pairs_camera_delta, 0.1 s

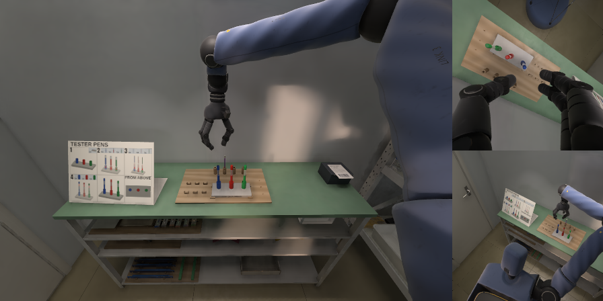R -40 -33 714, -4 91 42, -88 17 -45, 44, tips 0 -34 176, 15 33 178, -15 33 178. Head -13 32. Camera 1499, 0 -85 -53

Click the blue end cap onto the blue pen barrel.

done
